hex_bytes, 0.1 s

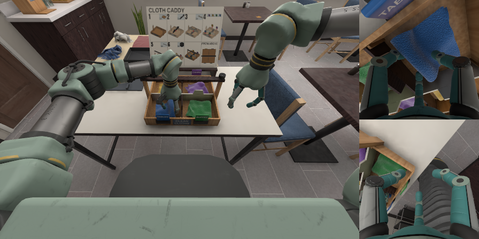R 232 345 338, -1 100 0, 8 0 -100, 64, tips 0 -41 147, 34 20 147, -35 20 147. L -42 480 426, -2 100 0, -100 -2 1, 59, tips 0 37 147, 32 -19 147, -32 -19 147. Base. Head 0 54. Camera 525, 0 81 58, 100 0 0

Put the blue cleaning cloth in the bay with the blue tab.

8008008008008008008B48008008008008008008008008008057FB7CD8147FA7FF965800800800800800800800800800800800800800800
